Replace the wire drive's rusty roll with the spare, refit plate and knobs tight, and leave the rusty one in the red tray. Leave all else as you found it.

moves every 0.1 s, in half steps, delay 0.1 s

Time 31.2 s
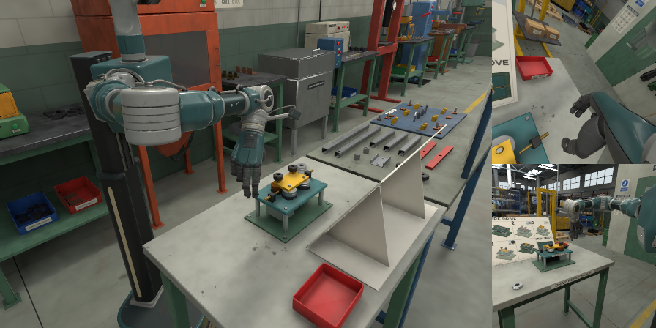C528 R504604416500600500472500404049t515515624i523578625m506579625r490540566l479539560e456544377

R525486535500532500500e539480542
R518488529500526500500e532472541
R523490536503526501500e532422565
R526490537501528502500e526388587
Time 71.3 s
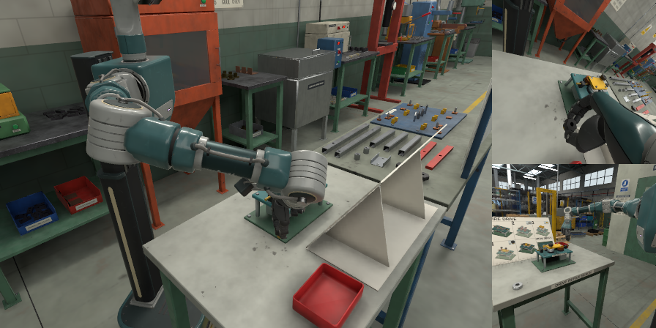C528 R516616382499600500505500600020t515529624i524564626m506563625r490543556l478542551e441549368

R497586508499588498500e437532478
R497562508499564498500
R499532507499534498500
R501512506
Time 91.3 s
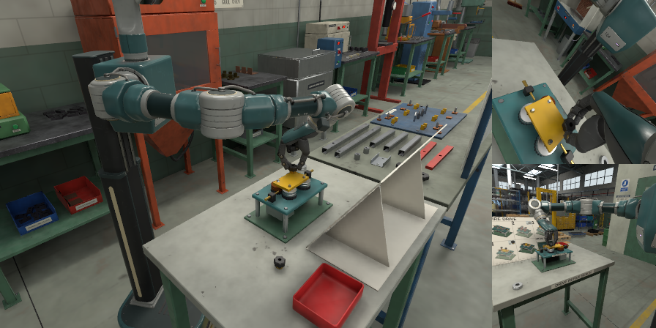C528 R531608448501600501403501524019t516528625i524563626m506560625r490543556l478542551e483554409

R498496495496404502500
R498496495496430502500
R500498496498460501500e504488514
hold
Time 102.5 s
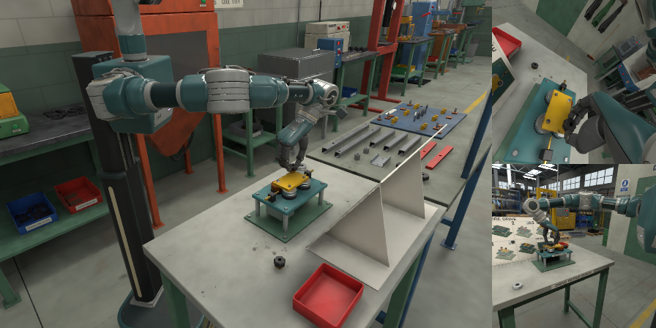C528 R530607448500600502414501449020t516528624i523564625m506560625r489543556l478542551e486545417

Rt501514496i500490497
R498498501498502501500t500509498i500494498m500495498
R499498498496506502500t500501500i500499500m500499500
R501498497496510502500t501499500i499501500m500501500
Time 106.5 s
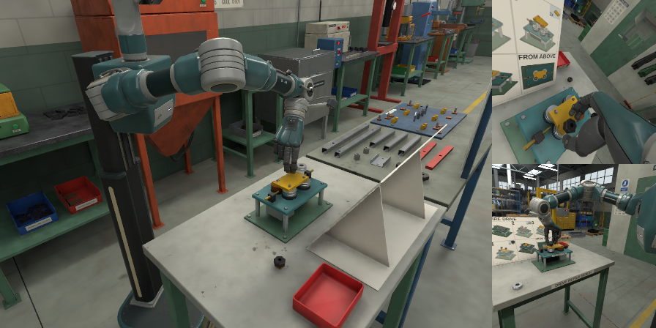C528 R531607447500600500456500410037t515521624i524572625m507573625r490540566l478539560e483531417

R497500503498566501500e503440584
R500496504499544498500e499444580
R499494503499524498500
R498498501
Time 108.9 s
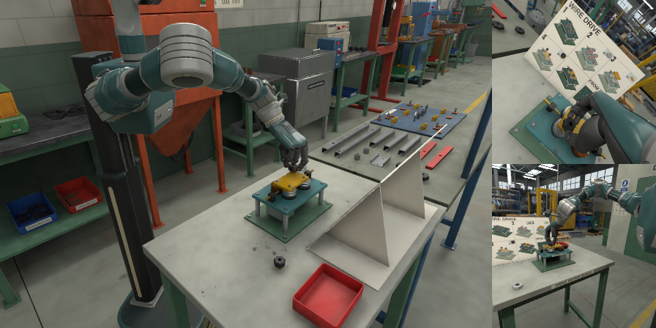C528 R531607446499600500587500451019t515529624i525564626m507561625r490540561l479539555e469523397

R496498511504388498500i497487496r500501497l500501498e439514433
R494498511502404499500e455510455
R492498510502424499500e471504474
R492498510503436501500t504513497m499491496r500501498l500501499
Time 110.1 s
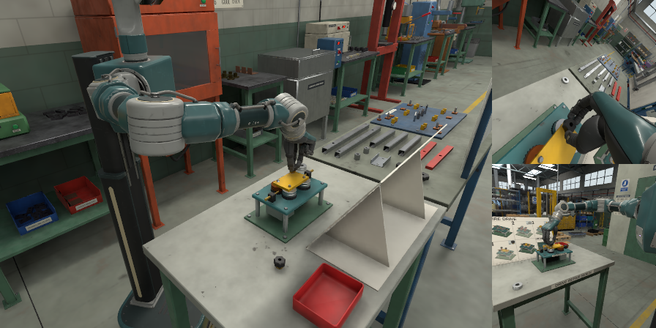C528 R532607447501600499538500592019t514528624i523564626m505561625r489542556l478542551e456548377

R491496504502386504500e573534564
R490498502502382504500e582520579
R492498501502382504500e581510591
R491496500501382502500e580502598
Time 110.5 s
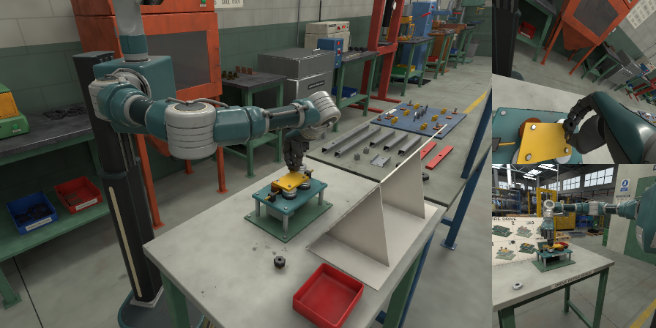C528 R531607447501600500461501592019t515528624i523564626m505560625r489542556l478542551e469555388

R493498499499380503500e567496599
R493498499499380503500t504515496m501494497r500501500e555484596
R495498498499382503500e546460591
R496498495498382501500e535454576
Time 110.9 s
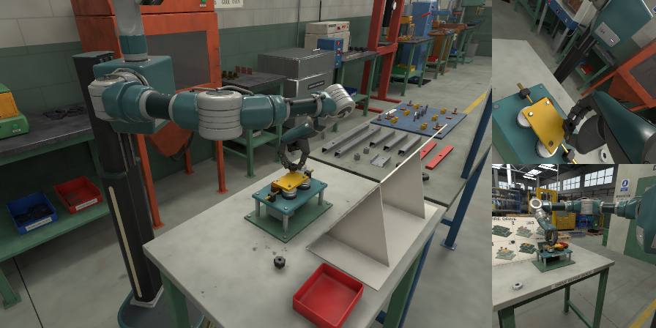C528 R531607448501600501405501532019t515527624i523563626m506559624r490543556l478542551e481554405

R496498495498386501500e523456560
R498500496496406502500
R498500496496432502500
R498500496498462501500
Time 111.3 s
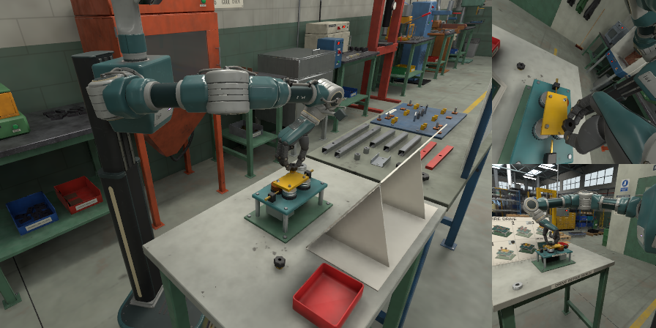C528 R530607447500600501408500461019t516527624i524563626m506560624r490543556l478542551e486546416

Rt503516496m500495499
hold
hold
R499496498e504492509
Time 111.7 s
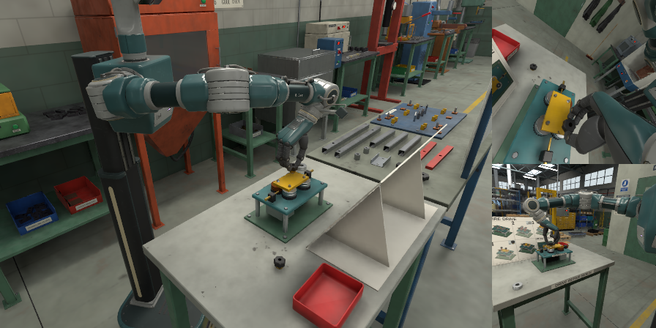C528 R530607447500600501413500451019t515527624i524563626m506560625r490543556l478542551e486545417

R499492498
R499492498
R499492498
hold
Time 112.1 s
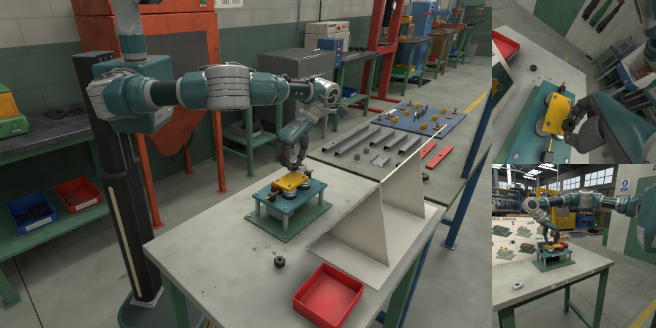C528 R531606446500600501413500451019t516527624i524563626m506559625r490543556l478542551e486543417

hold
hold
hold
R499486503500502500500e501490506
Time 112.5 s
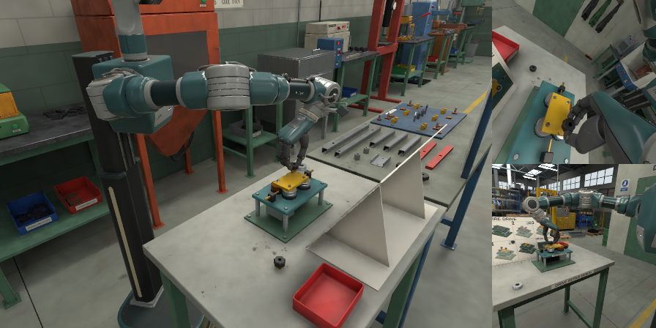C528 R530606447500600500413500451019t517527624i524563626m506559625r490543556l478542551e486543417

R500474504500510500500e501478511
R504474509500538500500t501516495e502484514
R511482515498568501500e506504517
R517492519498592501500e507522510
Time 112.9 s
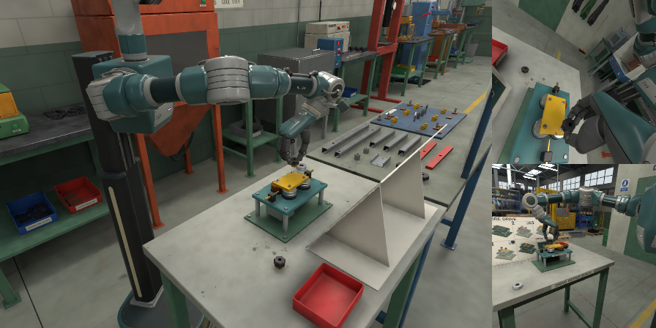C528 R531602448500600500405500467019t516527624i524563626m506559625r490543556l478542551e486540418

R519496522498604501500e502528495
R519498522500608500500e496522477
R517498523500610500500e485512458
R517500523500610500500e477502445
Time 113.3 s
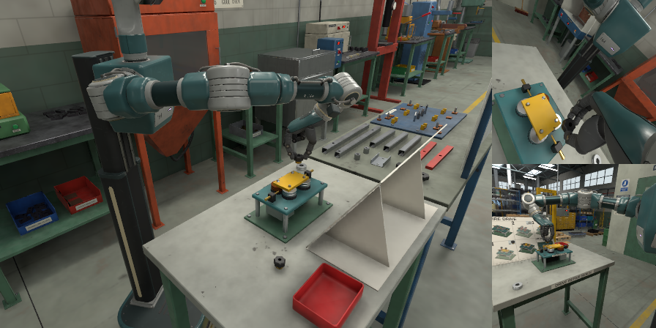C528 R536601452500600500408500538019t516527624i524563626m506559625r490543556l478542551e486544418

R517500523498610501500e469508433
R519500522498610501500
R519500522500612500500
R519498522499612498500e453480431
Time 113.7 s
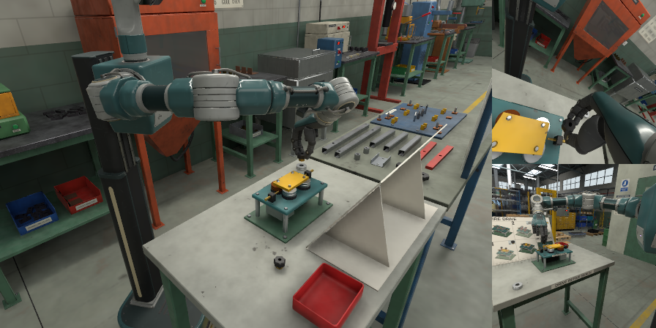C528 R540602456499600499462500592019t516527624i524563626m506559625r490543556l478542551e480545405

R518498525499608498500e456464447
R518500525499598498500e466452469
R519502527499584498500e479448492
R523502531501554497500e503464516
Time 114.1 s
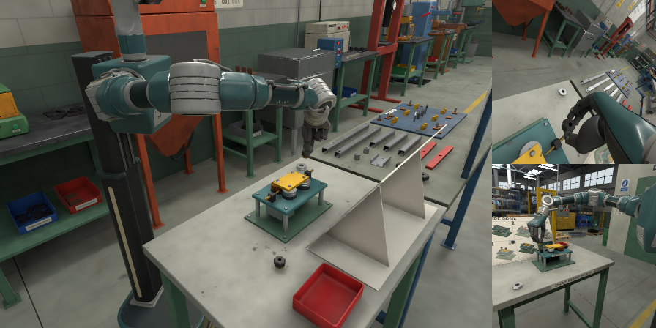C528 R544602460499600500533501594019t516527624i524563626m506559625r490543556l478542551e472538394

R531504539501524497500
R549514550
R564530563
R560566565e557558577
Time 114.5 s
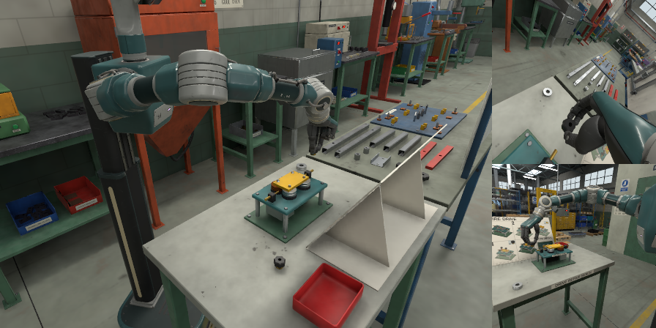C528 R553604468500600501549500587019t516527624i524563626m506559625r490543556l478542551e475534400

R546600554e547572569
R524620529
R507618510499500498500t500516496m499497498
R496596500
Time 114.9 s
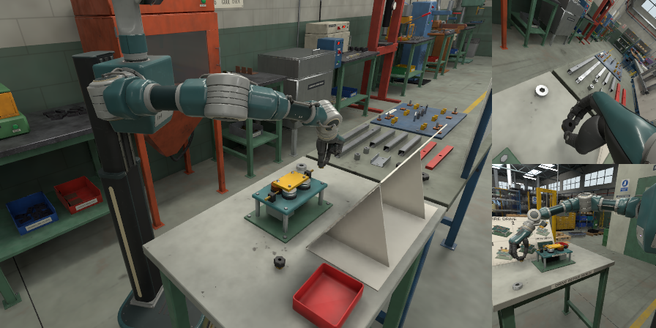C528 R562624477499600500549500587019t516527624i524563626m506559625r490543556l478542551e485548414

R494568501
R496534502
hold
R499500503
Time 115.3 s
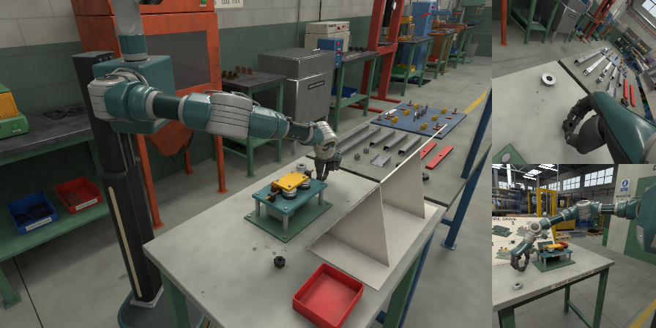C528 R561636477500600501549500587019t514528624i524563626m506560624r490543556l478542551e486558415

Rt504516496
hold
hold
R498500501
R498502501
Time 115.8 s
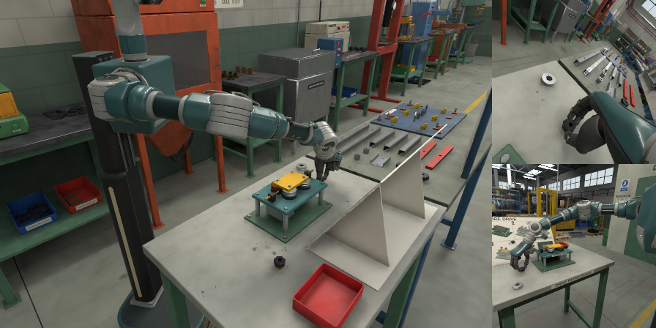C528 R561636477500600500549500587019t515528624i524563626m506559624r490543556l478542551e486559415

R499506503
R497506503e504502509
R497506503
R496506502
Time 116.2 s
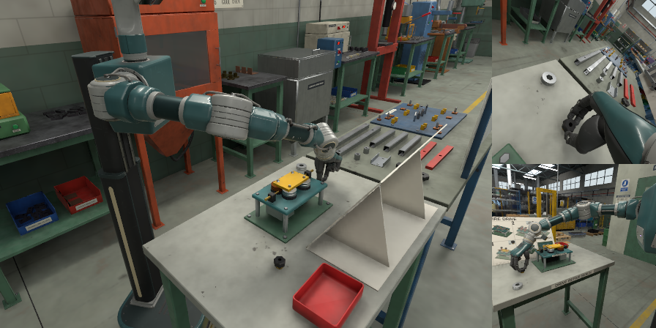C528 R561637477500600500549500587019t515528624i524563626m506559624r490543556l478542551e486559416

R496508502
R498498501
hold
hold
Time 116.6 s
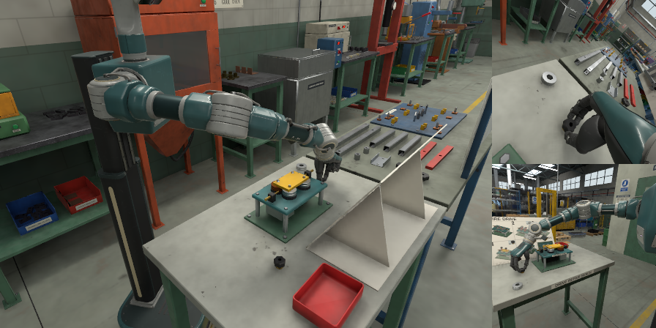C528 R561637477500600500549500587019t515528624i524563626m506559624r490543556l478542551e486559416

hold
hold
hold
R496500502500502500500t501510498i499493498m500498500
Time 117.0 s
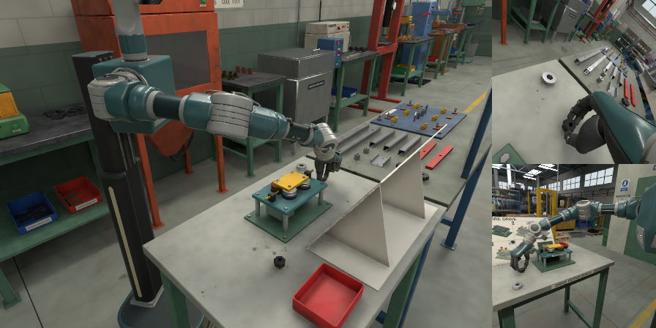C528 R561637477500600500549500587019t515528624i524563626m506559624r490543556l478542551e486559416

Rt500502500i500499500m500499500
Rt500499500i500501500m500501500
R497500503498502501500t500498500i500501500m500501500
Rt500498500i500502500m500502500
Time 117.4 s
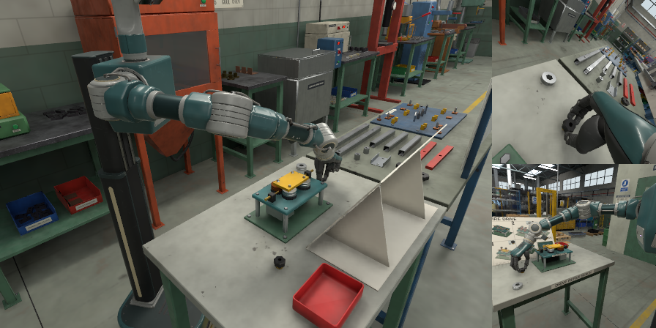C528 R561637477500600501550500587022t514526624i524565626m506561625r490543556l478542551e486558416

R499498503500502500500t500498500i500502500m500503500
Rt501493500i500508500m500510500r500499502l500499502
R498494501t501489500i500513499m500515500r500499504
R497482503t501485500i500516499m500519500r500498507l501498506
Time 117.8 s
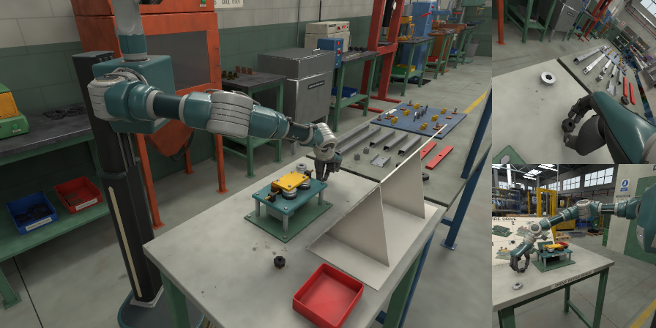C528 R561637477499600500551500586032t515521624i524570626m506567625r490542557l478541552e486558416

R497464503499504498500t500483500i500517499m501519500l501499503
R498444501500514500500t500486500i500514500m501516500r500500504l501498504
R496430502498528501500t500492500r500500502l501499503e493436490
R496414502498550501500m500504500r500500502e489390505
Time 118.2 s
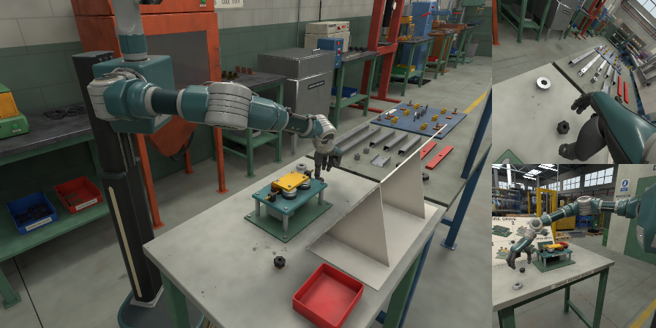C528 R561629477500600500556500583072t515503625i524590625m506590625r490541563l478539557e486553414

R491406500498568501500e483346536
R486410493500570500500r500500501l500500501e474330569
R477440479500558500500r500499501l500500501e469364571
R473464469501548502500e471414542
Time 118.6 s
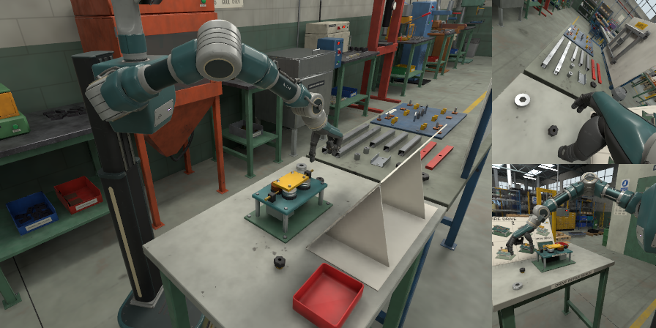C528 R559612475500600500586500551075t515501624i524592625m506592625r490541565l479539559e482524421

R470478463499542503500e474450505
R468478464499540503500e475466489
R466476465500542500500e475470485
R455482455500552500500e472472478
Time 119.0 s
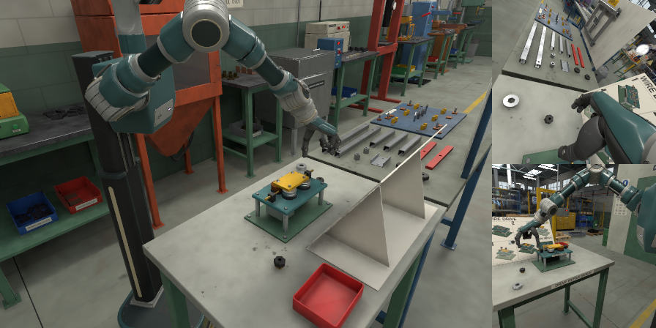C528 R554607467499600500597501524075t515501624i524592625m506592625r490540566l479539559e476509425

R445488442498564501500e473482460
R436494432498572501500e474500439
R429494420498584501500e478522418
R422494410498596501500e480542408
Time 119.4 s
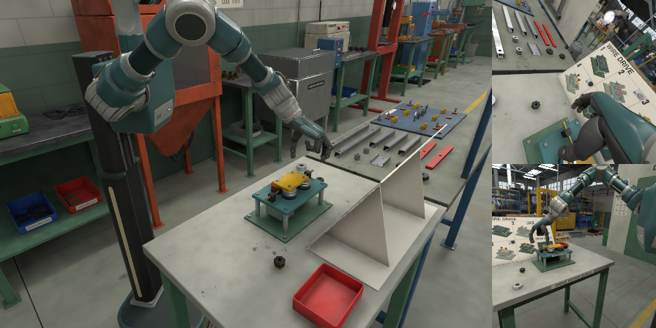C528 R542604455501600500598499479075t515501624i524592625m506592625r490540566l479539559e470505417

R430496418499586503500e485548419
R443500438499564503500e492546438
R464508464497536503500e496538458
R478516481499516503500e500534471
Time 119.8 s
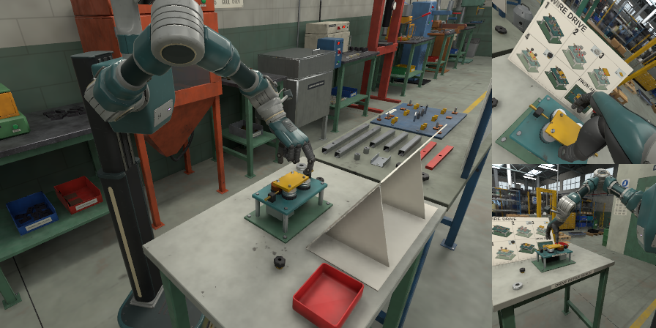C528 R530603439501600500573499432075t515501624i524592625m506592625r490540566l479539559e466513401

R488516492e502530479
R495508498e501522484
Re501514493
hold
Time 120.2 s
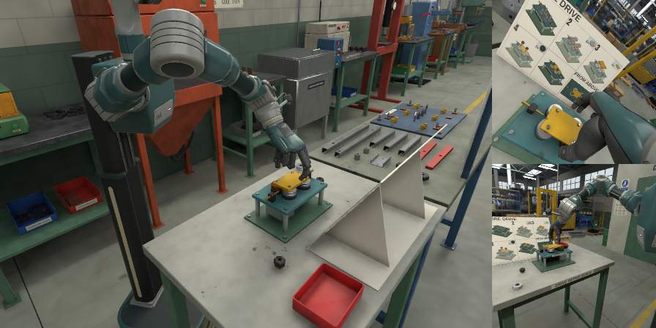C528 R528606437500600500571500429075t515501624i524592625m506592625r490540566l479539559e465518396

hold
hold
R501514502t500502500i500498500m500498500e507522492
R504528500498498501500t500505500i500495500m500495500e511540486
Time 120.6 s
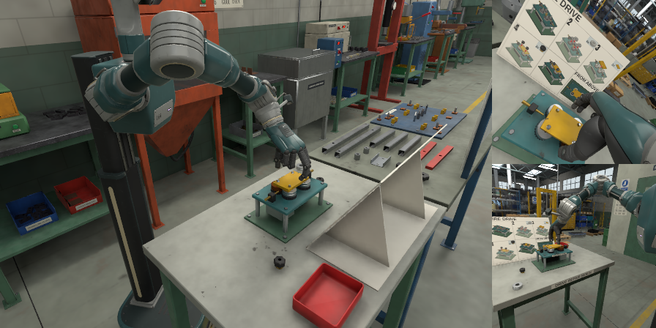C528 R528606437500600500571500429075t515501624i524592625m506592625r490540566l479539559e466519396

R502534499i500495500m500495500e512542488
R500530500t500505500i500495500m500495500e508536488
R497518503t500504500i500495500m500495500e505532487
Rt500504500i500495500m500495500e501526488
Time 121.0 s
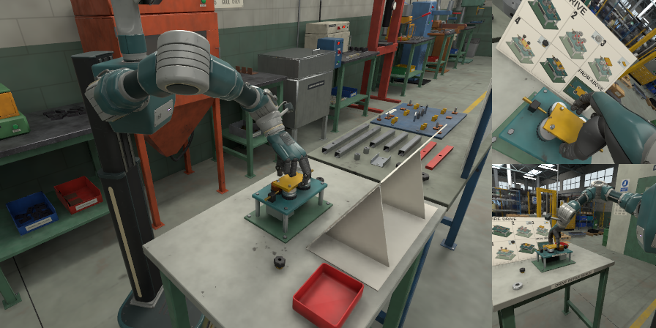C528 R529613437499600499571500430064t515507624i524586625m506586625r490540566l479539559e468526394

Rt500504500i500495500m500495500
Rt500504500i500495500m500495500
Rt500504500i500495500m500495500
Rt500503500i500499500m500499500
R497500503t500508500i499497500m500497500r500501498l500500498
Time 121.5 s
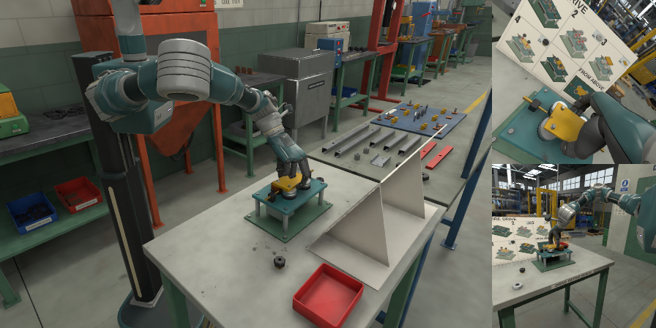C528 R529613437500600499571500430056t515510625i524580625m506580625r490540566l479539559e468529393

Rt501513499i499495500m500495499r500500497l501500497
R497498503t501513499i499494500
R499486503t501513498i500492499m500492498r500500497l501501497
R499474503r500500497
R499464503l500500498
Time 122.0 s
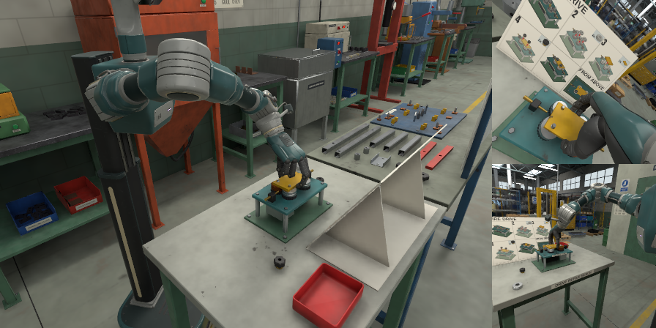C528 R529612437499600499571500430054t515512624i524581626m506581625r490540563l479539556e468529393

R496462500r500500497l500500498
R480470480
R461478454t501514499r500501497l500501498
R438488427e425500433
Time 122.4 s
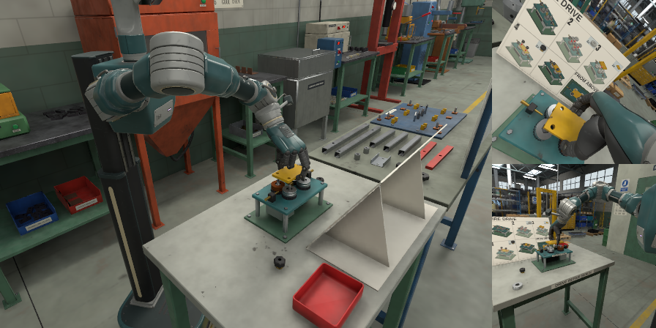C528 R527606436500600499571500430054t515511624i524580625m506580625r490540559l479540554e464526390

R422496410e401526413
R414500403r500501498l500501499e381544407
R412506399e365566410
R416514402e358578424
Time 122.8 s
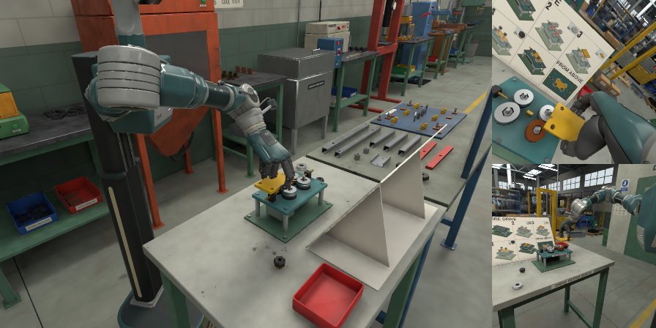C528 R513605418500600500571500430054t515511624i524580625m506580625r490541557l478541552e445530374

R420532407500502500500r500502499l500501499e361582445
R436566428e389574465
R456598452e435566483
R478614477e481548493
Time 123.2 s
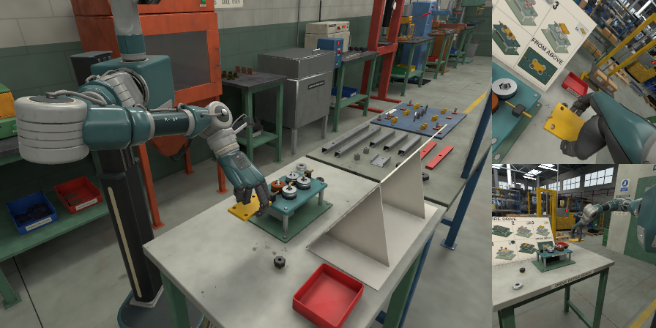C528 R497612398500600500571500429054t515511624i524580625m507580625r490543556l478542551e418546362

R492610493e516536501
R496588502e521532502
R497562503499502498500
R496530502
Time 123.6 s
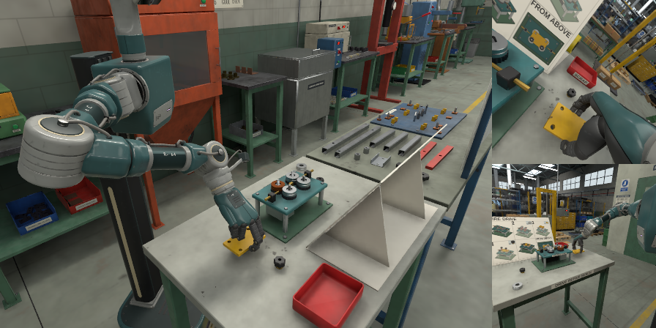C528 R495634395499600500571500429054t515511624i524580625m507580625r490543556l478542551e419554362

hold
R499498503
hold
hold
hold
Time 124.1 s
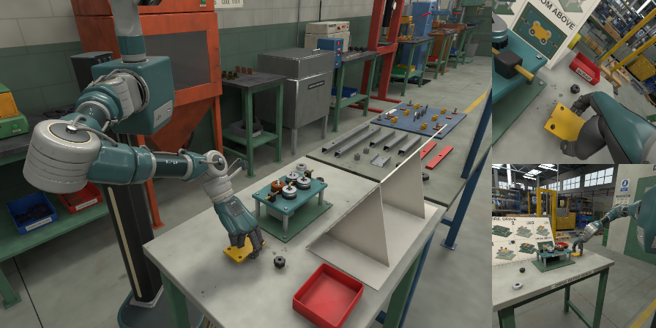C528 R495638395500600500570500429054t515511624i524580625m507580625r490543556l478542551e420556362

hold
R501496502
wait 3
R498500501
hold
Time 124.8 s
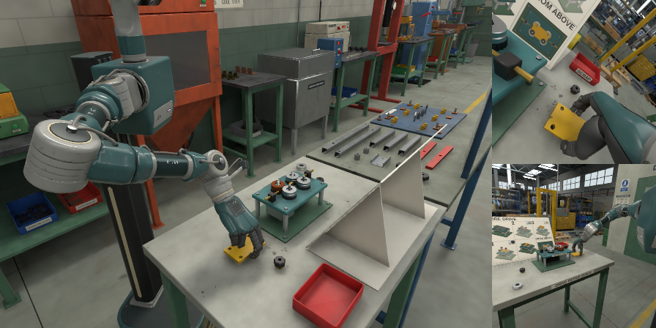C528 R495638395500600500570500429054t515511624i524580625m507580625r490543556l478542551e420556362

R499502503
R499504503
R499506503
R498506501
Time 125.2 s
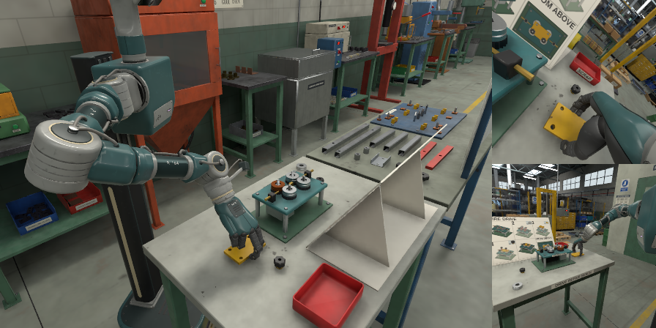C528 R495639395500600500570500429054t515511624i524580625m507580625r490543556l478542551e421556362

R497506503
R497506503
R499504503
R499498503
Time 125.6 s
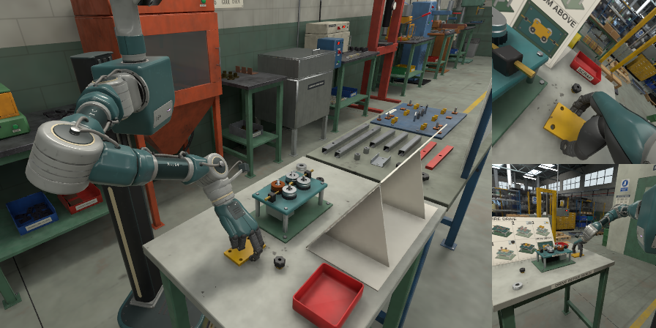C528 R495640395501600499570499429054t515511624i524580625m506580625r490543556l478542551e421556362

hold
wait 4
Rt501508500i499496500m500497500
R499498503500498500500t500501500i500499500m500499500
Rt500499500i500501500m500501500
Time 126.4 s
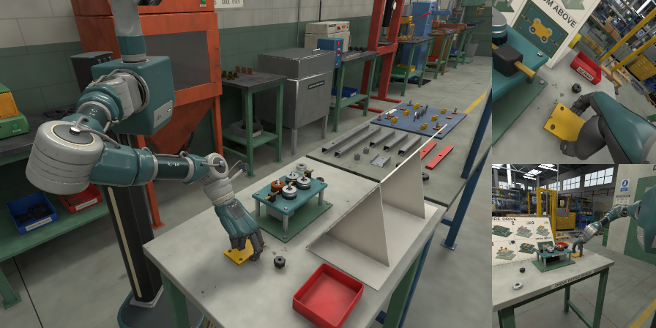C528 R495640395500600500570500429054t515511624i524580625m506580625r490543556l478542551e421556362

R498498501500498500500t500499500i500502500m500502500
Rt500498500i500502500m500503500
R497496503500498500500t500498500i500503500m500503500
R497484503t500497500i500505500m500504500r500499502l500499501
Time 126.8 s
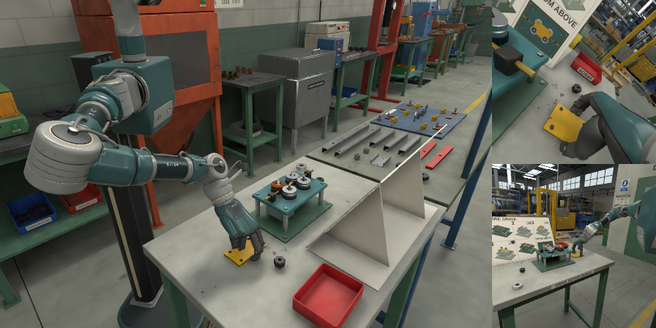C528 R495640395500600500571500430059t515509624i524582625m507582625r490543556l478542551e420556362

R499464503500494500500t500498500m500504500r500498506l501498505
R501438502500476500500t500499500r500498504l500498504
R502416504500454500500r500497504l501498506
R504392509500434500500r500498504
